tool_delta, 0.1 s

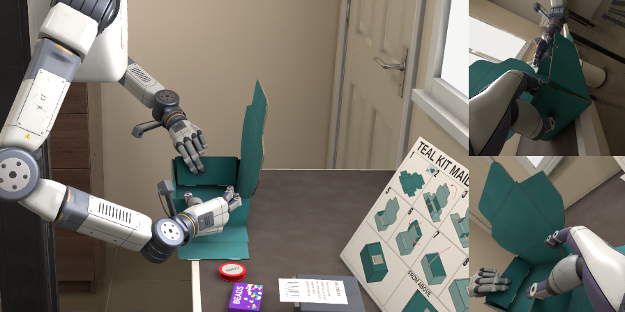R -35 639 1453, -8 8 99, 99 -11 9, 82, tips 20 1 126, 24 97 126, 8 99 126, -10 42 59, -21 41 53. L -71 672 1690, 52 79 -32, -7 41 91, 19, tips 13 -31 123, 24 -65 124, 7 -65 126, -10 -43 56, -22 -42 51. Base. Camera 720, 1 35 94, 100 -3 0

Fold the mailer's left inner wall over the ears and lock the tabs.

R498501500500500500501t495498499i500501500m499500500r500500500l501500501 L499498499503500499485t506477492i498514495m499515493r500500500l500500500 B500500500
